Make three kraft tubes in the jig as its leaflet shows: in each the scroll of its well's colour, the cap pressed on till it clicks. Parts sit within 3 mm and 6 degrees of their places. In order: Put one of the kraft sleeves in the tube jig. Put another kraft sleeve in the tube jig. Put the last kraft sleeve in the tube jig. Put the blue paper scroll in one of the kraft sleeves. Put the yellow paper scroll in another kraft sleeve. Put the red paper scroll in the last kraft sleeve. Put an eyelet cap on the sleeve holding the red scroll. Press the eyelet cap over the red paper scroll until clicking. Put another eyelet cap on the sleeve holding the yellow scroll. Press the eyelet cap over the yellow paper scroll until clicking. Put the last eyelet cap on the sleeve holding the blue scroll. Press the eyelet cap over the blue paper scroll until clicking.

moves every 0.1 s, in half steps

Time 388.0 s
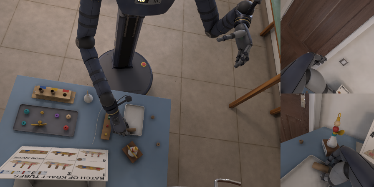C567 R532792315548587493513485402011t516529625i516567626m506544574r490540566l478539560e471741413 L614663366421512440440495579096t515512623i521394624m504394625r487393622l472396602e643731446

Rt499505500i499499500
Rt499505500
Rt499505500
Rt499505500
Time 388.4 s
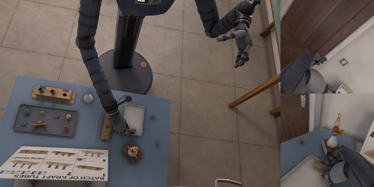C567 R532792315548587493513485402006t515535625i515567626m506544574r490540566l478539560e471741413 L614663366421512440440495579096t515512623i521394624m504394625r487393622l472396602e643731446

Rt500505499
Rt500502499i500496499
Rt500504498i501492498m500500499l501500499
Rt500506498i501489497m500500497r500500497l501500497
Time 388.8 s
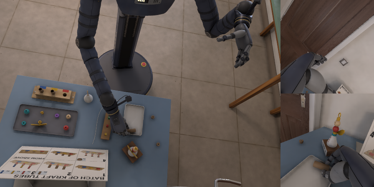C567 R532792315548587492513485402004t515536624i515566626m506544574r490540566l479539559e471741413 L614663366421512440440495579096t515512623i521394624m504394625r487393622l472396602e643731446

R500498500
R500484500i501492498m500500497r500500497l501500497
R498466500t501506498i501494499m500500497r500500497l501500497
R488448505497498508500t501506498i501496499m500500497l500501498
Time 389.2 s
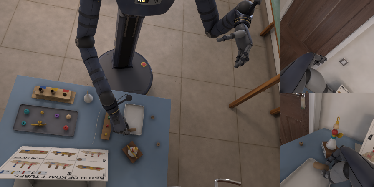C567 R532787315548588493513485402003t515536624i515564625m506544570r491540561l479539555e471741414 L614663365421512440440495580096t515512623i521394624m504394625r487393622l472396602e643731446

R473436516497498516500m500500497r499501498
R450422530494496528500
R431412541491494535500t501505499
R418412548491492543500i500494499
